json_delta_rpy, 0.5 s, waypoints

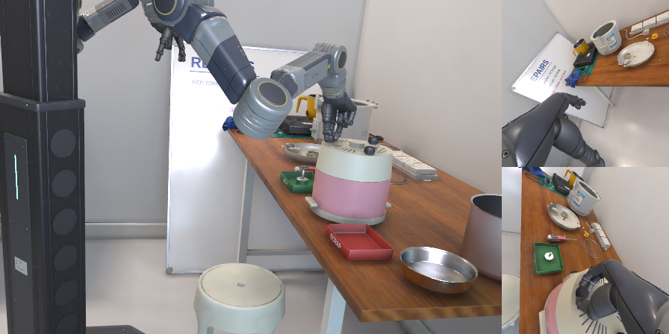R 455 -422 209, -1 -1 -100, 100 3 -1, 18, tips 17 32 124, 24 65 125, 5 63 125, -10 40 58, -21 40 53. L 513 217 348, 0 0 -100, -100 0 0, 96, tips 15 12 123, 23 -106 124, 6 -106 125, -10 -40 66, -21 -39 60. Base. Camera -702 -906 460, 81 51 -28, 55 -83 9

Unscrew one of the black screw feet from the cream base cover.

{"right": {"position": {"x": 1.1, "y": -1.7, "z": 0.0}, "rotation": {"roll": 0.4, "pitch": 0.0, "yaw": 61.5}, "grip": 0.03, "thumb": {"thumb_x": -0.4, "thumb_y": 16.2, "thumb_z": -5.7}, "index": {"index_x": -1.1, "index_y": -9.0, "index_z": -2.2}, "middle": {"middle_x": 0.2, "middle_y": -7.4, "middle_z": -2.7}, "ring": {"ring_x": -0.9, "ring_y": 1.8, "ring_z": -1.8}, "little": {"little_x": 0.0, "little_y": 1.0, "little_z": -2.0}}, "left": {"position": {"x": 0.1, "y": 0.5, "z": 0.0}, "thumb": {"thumb_x": 0.0, "thumb_y": -0.3, "thumb_z": 0.1}, "index": {"index_x": -0.1, "index_y": -0.1, "index_z": -0.1}, "middle": {"middle_x": 0.1, "middle_y": 0.0, "middle_z": 0.0}, "ring": {"ring_x": -0.1, "ring_y": 0.7, "ring_z": 0.0}, "little": {"little_x": 0.3, "little_y": 0.1, "little_z": 0.1}}, "base": {"forward": 0.0, "left": 0.1, "turn_left": 0.0}}
